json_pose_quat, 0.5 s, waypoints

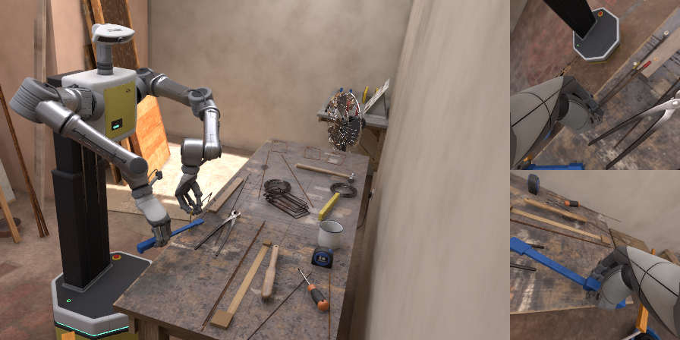R 588 -481 101, -1 9 -100, 89 -46 -5, 19, tips 16 34 133, 25 68 137, 7 69 138, -11 70 131. L 604 -233 82, 61 -21 -76, 77 -5 63, 0, tips 18 -45 133, 26 -56 136, 6 -54 134, -11 -55 132. Base. Camera 1161 -1475 865, -25 88 -41, 95 31 9
{"right": {"position": [0.588, -0.481, 0.101], "rotation": [0.041, -0.853, -0.519, -0.017], "gripper": 0.019, "thumb": [0.016, 0.034, 0.133], "index": [0.025, 0.068, 0.137], "middle": [0.007, 0.069, 0.138], "ring": [-0.011, 0.070, 0.131]}, "left": {"position": [0.604, -0.233, 0.082], "rotation": [0.298, 0.703, 0.623, 0.170], "gripper": 0.000, "thumb": [0.018, -0.045, 0.133], "index": [0.026, -0.056, 0.136], "middle": [0.006, -0.054, 0.134], "ring": [-0.011, -0.055, 0.132]}, "base": [0.000, 0.000, 0.000]}

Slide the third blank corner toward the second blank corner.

{"right": {"position": [0.588, -0.481, 0.102], "gripper": 0.004, "thumb": [0.024, 0.054, 0.126], "index": [0.022, 0.051, 0.131], "middle": [0.006, 0.063, 0.136], "ring": [-0.011, 0.066, 0.130]}, "left": {"position": [0.582, -0.239, 0.079], "thumb": [0.018, -0.047, 0.132], "index": [0.025, -0.054, 0.135], "middle": [0.006, -0.053, 0.134], "ring": [-0.011, -0.054, 0.131]}}
